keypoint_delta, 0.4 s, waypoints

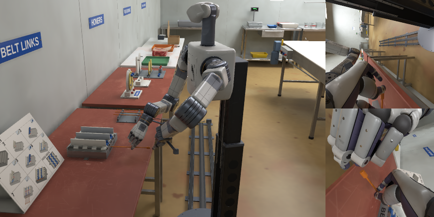R -160 798 1509, -52 85 6, -11 0 -99, 0, tips 16 38 125, 17 53 126, 7 43 68, -10 41 61, -22 40 55. L -37 796 1506, -57 73 38, -56 0 -83, 4, tips 15 -33 125, 15 -61 125, 6 -43 74, -10 -40 66, -21 -39 59. Base. Camera 848, 0 36 93, 100 0 0

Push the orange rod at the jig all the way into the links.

R486499500501501504500501504t501506499i500496499m500500500r500500500l500500500 L500500500t500499500i500500500m500500500r500500500l500500501 B500500500
